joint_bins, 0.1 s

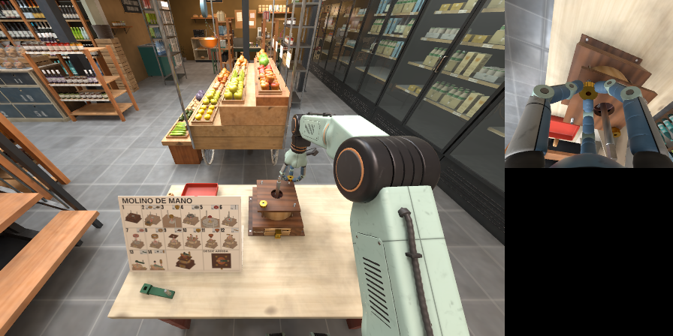R joints -3 35 67 1 68 -168, 590 38 195, 0 3 -100, -99 17 0, 21, tips 0 -18 145, 14 10 145, -19 10 146. Torso joints 222. Base. Head 0 41. Camera 60 210 717, 75 0 -66, 0 -100 0

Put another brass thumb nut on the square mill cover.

128 128 128 128 128 128 11 127 128 128 129 127 129 129 129 128 128 128 128 128 128 128
